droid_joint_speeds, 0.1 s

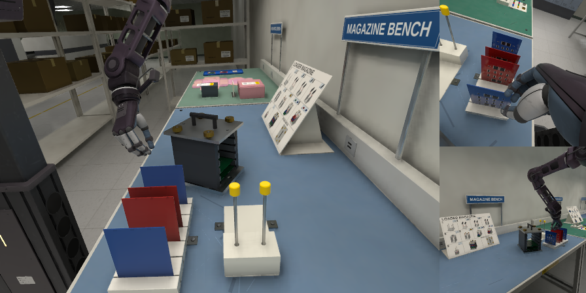R joints 12 84 -123 116 21 -42 -79, -116 -418 168, 3 -40 -92, -96 24 -14, 13, tips 13 27 104, 20 52 105, 5 52 105, -9 34 55, -18 33 50. Torso joints 929. Base. Camera -647 -610 415, 90 3 -43, 1 -100 -6

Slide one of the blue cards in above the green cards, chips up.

[-0.05, -0.03, -0.15, -0.36, 0.04, 0.32, -0.80, 0.84, 0.000, 0.000, 0.000, 0.000, 0.000, 0.000, 0.000, 0.000, 0.000, 0.000, 0.000, 0.000, 0.000, 0.000, 0.000, 0.000, 0.000, 0.000, 0.00]
